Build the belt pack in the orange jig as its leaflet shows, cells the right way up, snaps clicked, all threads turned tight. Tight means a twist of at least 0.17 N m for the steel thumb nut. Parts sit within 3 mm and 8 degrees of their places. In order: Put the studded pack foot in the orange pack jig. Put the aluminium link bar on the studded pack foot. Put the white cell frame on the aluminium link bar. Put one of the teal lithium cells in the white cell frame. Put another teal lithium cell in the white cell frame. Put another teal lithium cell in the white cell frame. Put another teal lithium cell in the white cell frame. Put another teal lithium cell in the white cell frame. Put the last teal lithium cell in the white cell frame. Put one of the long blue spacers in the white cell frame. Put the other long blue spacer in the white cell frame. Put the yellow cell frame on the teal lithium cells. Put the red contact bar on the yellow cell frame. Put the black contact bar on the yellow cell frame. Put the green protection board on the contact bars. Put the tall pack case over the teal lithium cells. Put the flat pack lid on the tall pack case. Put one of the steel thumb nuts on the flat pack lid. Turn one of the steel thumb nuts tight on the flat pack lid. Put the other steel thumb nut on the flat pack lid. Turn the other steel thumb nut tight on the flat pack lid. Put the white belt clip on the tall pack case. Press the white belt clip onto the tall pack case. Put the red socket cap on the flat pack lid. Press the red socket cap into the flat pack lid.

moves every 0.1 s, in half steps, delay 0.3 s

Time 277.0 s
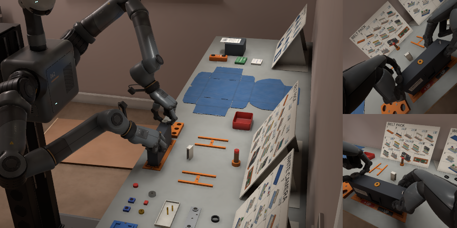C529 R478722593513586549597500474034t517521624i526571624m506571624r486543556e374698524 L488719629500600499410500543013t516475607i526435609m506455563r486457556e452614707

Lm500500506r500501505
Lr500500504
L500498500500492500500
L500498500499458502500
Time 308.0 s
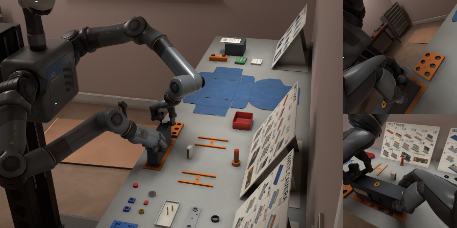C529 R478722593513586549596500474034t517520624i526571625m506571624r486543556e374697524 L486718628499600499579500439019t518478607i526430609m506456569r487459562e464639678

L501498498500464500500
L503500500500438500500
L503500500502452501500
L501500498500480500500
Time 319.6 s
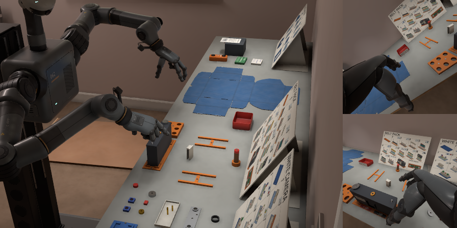C529 R476705585513586549596500474071t517488622i529605624m506544575r487540566e371686518 L493700699500600499404500528096t516513622i529395624m506393624r487460566e402645764

R505530447479500506500t500513485i499488494 L497508415481500505500t500488500i499509499m500512500
R504530444479500506500t500511488i499488489 L496508404478500505500t500489500i499511500m500512500
R502530444479500506500t500510493i499488485 L497508402476500507500t500499500i500500499m500501500
R502532444479502506500t500503498i499490490 L499508401476500507500t501489500i500505500m500506500r500500499
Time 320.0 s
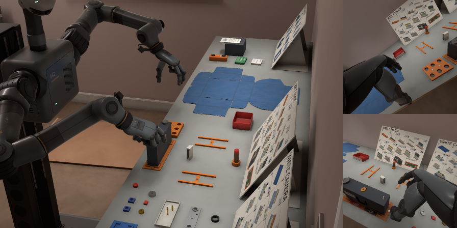C529 R476709577511591540596500474043t517508617i528591625m506544575r487540566e370684518 L492701688497600491404499528076t517500624i528408625m506407624r487460566e407642762

R503532446478502505500t500504500i499492495 L497510399476498507500t500498500m500503500r500500501
R504532444478500505500t501506499i500498501m500500499 L496510401475498505500t500497500m500505500
R504530444479500506500t500502499i500497499m500499500 L496508401475500505500t500495499i500504500m500504499r500500501
R503530446479500506500t500504498i499493497m500500499r500500499 L496508404476500507500t501479497i499510499m500510498r500500497
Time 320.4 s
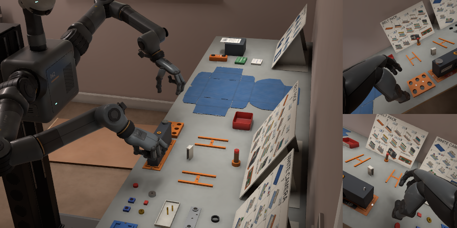C529 R476716565507597525596500473025t517518608i527575610m506544575r487540566e369680517 L491703666492597475404499528059t517491624i527415624m506415625r487460566e420634756

R502532447479500506500t501510498i499486494m500500497r500500497 L497508412479498506500t500498500i500501500m500502500r500500499
R503538456481502505500t500499500i500498499m500500501r500500501 L497508431482498503500t500505500i500497500m500497501r500500501
R501540467485502503500t500496501i501505502 L498508449486500501500t499511501r500500502
R500540482m500500502r500500502 L497516472r500500501
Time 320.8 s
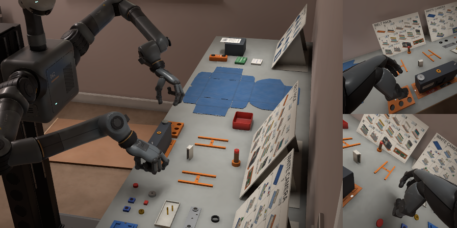C529 R477723553502599510596500473017t517523607i526569608m506544574r487540566e369679516 L490705645488591459404499527039t517478623i526424624m506423623r487460565e435628746

R499534492497500500500 L500518487496500502500
R500520497 L501512496
hold
hold
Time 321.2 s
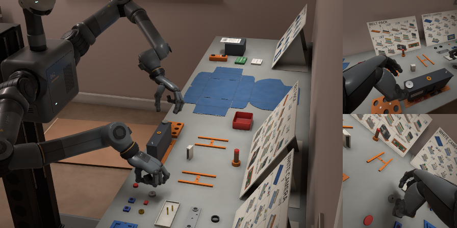C529 R477732546500600501596500472019t517522607i526571609m506544575r487540567e369681517 L490707635486587452404500527053t517488624i527419624m506418625r487460567e442628739

R499500502
hold
hold
R500512500
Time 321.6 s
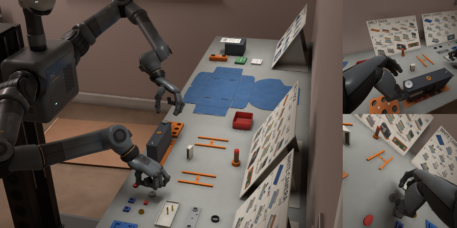C529 R477733546500600501596500473020t517521607i526571609m506544575r487540567e369682517 L490708635486586452404499527054t517488624i527419624m506418625r487460567e443628738

R500526500
R498534499499500502500
R498536499
R500530500
R500524500
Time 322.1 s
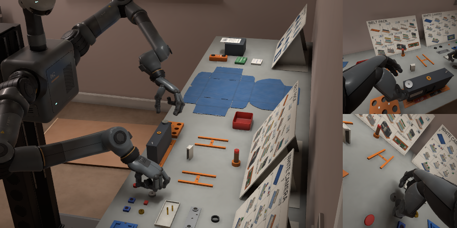C529 R477736546500600501596500473020t517521607i526571609m506544575r487540567e369684518 L490708635486586452404499527054t517488624i527419624m506418625r487460567e443628738

R500512500
R500504500
hold
Rt500502500i500498500
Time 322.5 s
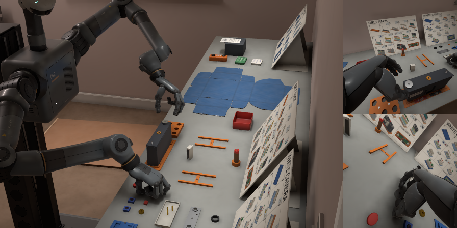C529 R477742546499600500596501473020t517521607i526571609m506544575r487540567e369687519 L490708635486586452404499527054t517488624i527419624m506418625r487460567e443628738

Rt500504500i500496500
Rt500504500i500496500
Rt500504500i500496500
Ri500496501
Ri500496501
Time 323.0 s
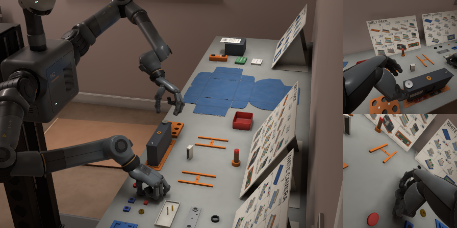C529 R477743546500600500596500473017t517523607i526569608m506544575r487540567e369687519 L490708635486586452404499527054t517488624i527419624m506418625r487460567e443628738

Rt500502500i500496500
Rt500499500i500499500
Rt500502499i500498499m500500498r500500498
Rt501503499i500497498m500500497r500500497
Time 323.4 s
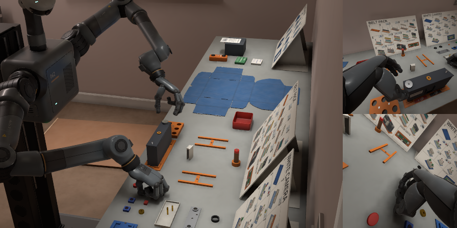C529 R477743546500600500596500473011t517526607i526564609m506544575r487540567e369687519 L490708635486586452404499527054t517488624i527419624m506418625r487460567e443628738

R500500500m500500497r500500497
R500492500t501504499i500496499m500500497r500500497e501488496
R500480500m500500497r500500497
R500464500t500504499m500500497r500500497
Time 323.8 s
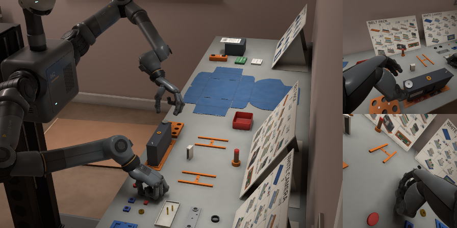C529 R477743546500600500596500473010t517527607i525563608m506544573r487540565e369687519 L490708635486586452404499527054t517488624i527419624m506418625r487460567e443628738

R502454501i499495498m500500497r500500497
R501444506
R500442513500498500500m500500497r500501497
R501448527500494500500
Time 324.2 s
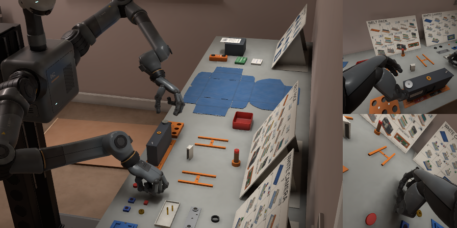C529 R477738546500600500596500472009t517528607i525563609m506544569r487540561e369685518 L490708634486586452404499527054t517488624i527419624m506418625r487460567e443628738

R499458546500492500500m500500497
R500462570500488500500r500501499
R500462588500486500500
R500462598500484500500m500501499r500501499
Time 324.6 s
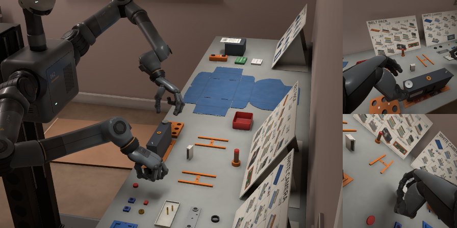C529 R477727550500600500597500475009t517528607i525563609m506544566r487541558e370680517 L490708635486586452404499527054t517488624i527419624m506418625r487460567e443628738

R500462601502482501500
R501462599502482501500e561510517
R499464595500484500500e562508520
R499472577500488500500e550508518
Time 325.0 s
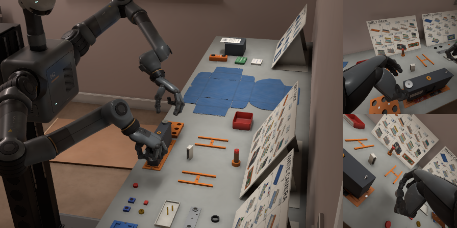C529 R477718569500600500599500486009t517528607i525563609m506545564r486542557e378683518 L490708635486586452404499527054t517488624i527419624m506418625r487460567e443628738

R500484554501490498500
R499500533
R499512517502498501500
R501510506
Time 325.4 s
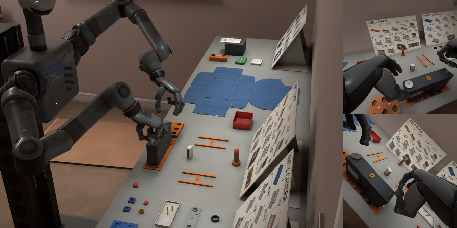C529 R477712587500600500600500496009t517528607i525563609m506545564r486542556e391685522 L490708635486586452404499527054t517488624i527419624m506418625r487460567e443628738

R500504500
hold
hold
hold
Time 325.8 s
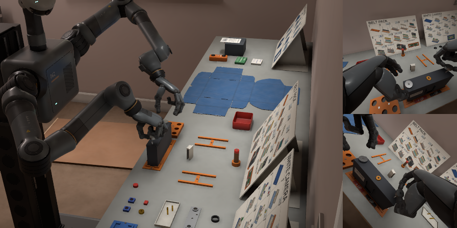C529 R477713590499600501600501498009t517528607i525563609m506545564r486542556e393686524 L490708635486586452404499527054t517488624i527419624m506418625r487460567e443628738

L498512493
L496526486
L495536481
L494540479e526508475
L494538479e526512475
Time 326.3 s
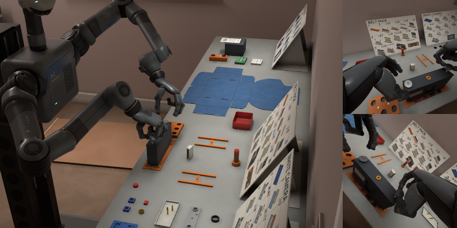C529 R477713590500600501600501498009t517528607i525563609m506545564r486542556e393686524 L490710634486586452404499527054t517488624i527419624m506418625r487460567e444628737

L494536479
Rt502504499 L494532482501500498500
L494526485
L496514492
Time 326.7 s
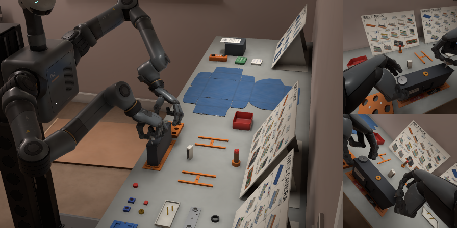C529 R477713590499600501600501498009t517528607i525563609m506545564r486542556e393686524 L488718629486586452404499527054t517488624i527419624m506418625r487460567e450630732

hold
L500500500
Lt500496500i500503500m500503500
Lt500494500i500505500m500505500
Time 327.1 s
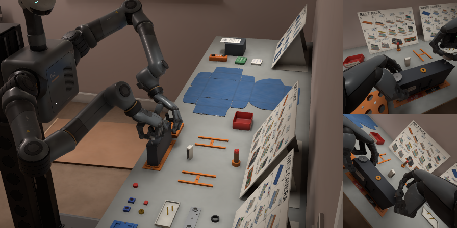C529 R477713590499600501600501498010t517528608i525563609m506545564r486542556e393686524 L488723627486587452404500527054t517488624i527419624m506418625r487460567e453634729

Lt500494500m500505500
Lt500495500i500505500m500505500
Lt500496500i500505500m500505500
Lt500501500m500505500
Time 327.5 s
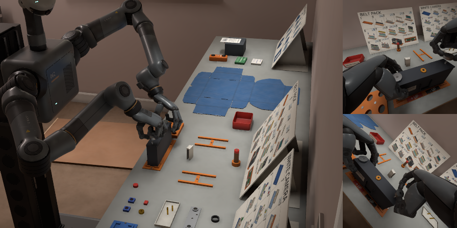C529 R477713590499600501600501498010t517528608i525563609m506545564r486542556e393686524 L488723627486587452404500527046t517484624i526422624m506422625r487460567e453634729

Li500504500m500505500
Li500504500m500505500
Li500504500m500500499
Lt500498500i500499500m500501500
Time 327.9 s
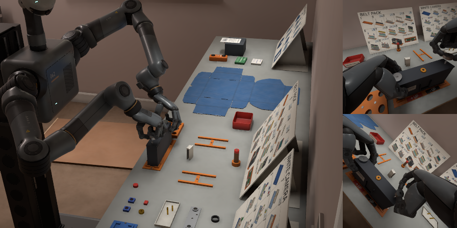C529 R477713590499600501600501498010t517528608i525563609m506545564r486542556e393686524 L488723627486587452404500527039t517483624i526427624m506427625r487460567e453634729

Lt501486498i500504499m500506498r500500498
Lt502474494i499511497m500512496r500500497
Lt503467490i499516496m500516494r500500497
L500502500t503469491r500500497
L500504500t503468491i499517496m500517494r500500497
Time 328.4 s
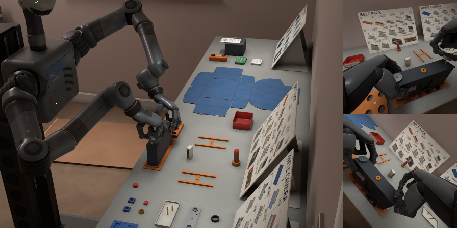C529 R477713590499600501600501498010t517528608i525563609m506545564r486542556e393686524 L488723627486587452404500527037t517482624i526429624m506429625r487460566e453634729

Lr500500497
Lr500500497
hold
Lt504468490r500499497
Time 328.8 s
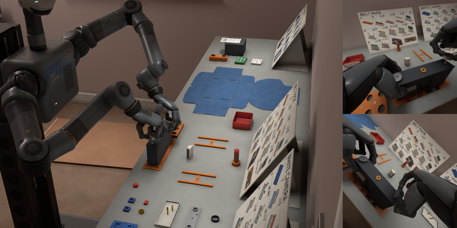C529 R477713590500600501600501498010t517528608i525563609m506545564r486542556e393686524 L488723627486587452404500527034t516480623i526430624m506430624r487460562e453634729

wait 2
R500512500497500500500 Lr500499499
R498522499
R500524497497500500500
R500520497
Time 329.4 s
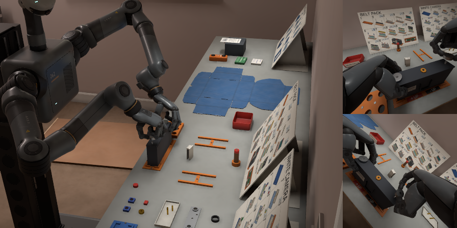C529 R477713590499600501600501498010t517528608i525563609m506545564r486542556e393686524 L488723627486587452404500527034t516480623i526430625m506430624r487459558e453634729

R500512500
hold
hold
hold
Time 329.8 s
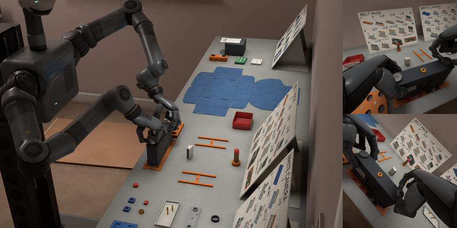C529 R477718590499600499600501498010t517528608i525563609m506545564r486542556e392688524 L488723627486587452404500527034t517480623i526430625m506430624r487458557e453635729

hold
Rt501502499i500498499
R500498500t500501500i500499500
Rt500499500i500501500
hold
Rt500499500
R501500498503500500500t500498500i500501500
R501498498t500494500i500506500m500499503r500499502
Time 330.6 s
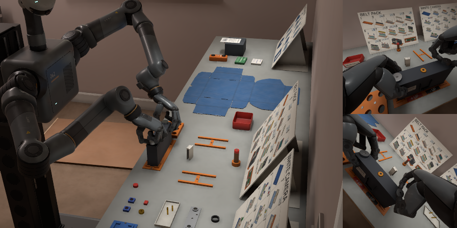C529 R477718590499600499600501498010t517528608i525564609m506545564r486542556e392688524 L488723627486587452404500527034t517480623i526430625m506430624r487458557e453635729

Rt501494500i501507500m500499507r500499505
Rt500497500i500504500m500498507r500500506
Rt500501500m500500506r500499506
Rm500500505r500499505
Rt500501500r500499504
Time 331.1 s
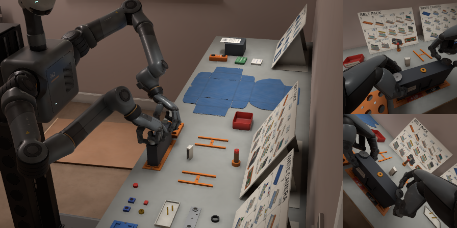C529 R477718590499600500600501498018t517522608i526569609m506544567r487542559e392688524 L488723627486587452404500527034t517480623i526430625m506430624r487458557e453635729

R500500500501492498500
R502500501500462500500
R503500500500430500500
R503500500500418500500
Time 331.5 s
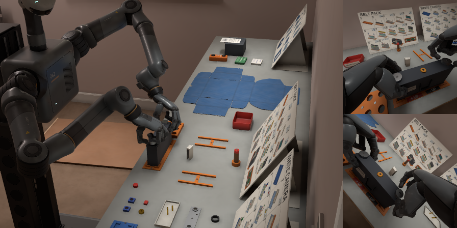C529 R477718590499600500600501498018t517523608i526570609m506543574r487540566e392688524 L488723627486587452404500527034t517480623i526430625m506430624r487458557e453635729

R503500500501418498500
R503500503501422498500
R503498503500424500500
R503500503500422500500
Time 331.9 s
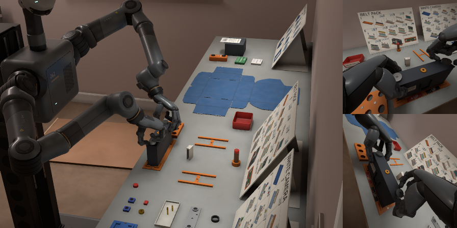C529 R477718590499600500592501539018t517522608i526570609m506543575r487541567e388683521 L488723627486587452404500527034t517480623i526430625m506430624r487458557e453635729

R503500503500420500500
R500500503500416500500
R499498504500412500500
R499500504500406500500
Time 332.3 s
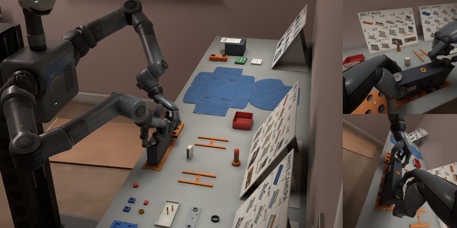C529 R477718590500600500556500583018t517522608i526570609m506543575r487541567e392679521 L488723627486587452404500527034t517480623i526430625m506430624r487458557e454635729

R499500504499400502500
R499502504499396502500
R497500503499402502500
R499498502498440499500
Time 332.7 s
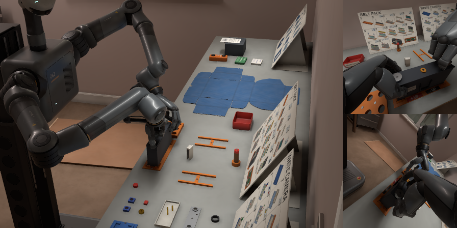C529 R477718591500600500494500600018t517522608i526570609m506543575r487541567e404681527 L488723627487587452404500527034t517480623i526430625m506430624r487458557e453635729

R499496502498478499500
hold
hold
hold
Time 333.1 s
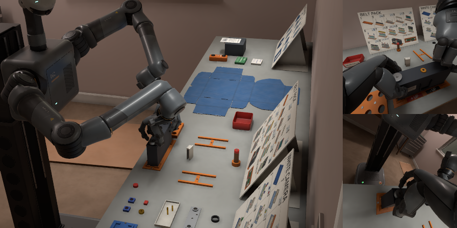C529 R477717592500600501436499577018t517522608i526570609m506543575r487541567e418680537 L488723627486587452404500527034t517480623i526430625m506430624r487458557e453634729

hold
hold
R503502497t500504500i499495500
R504506498499502502500
R504506498t500504500i499495500
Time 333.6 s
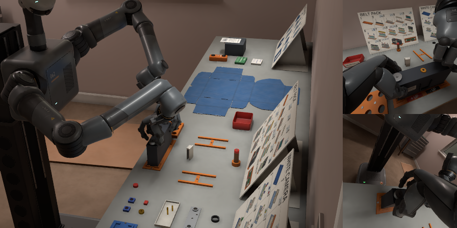C529 R477717592500600500435500576018t517522608i526570609m506543575r487541567e418680538 L488723627486587452404500527034t517480623i526430625m506430624r487458557e453635729

Ri499495500
R501502498t500502500i499495500
Rt500502500i500500499
Rt500499499i500499499
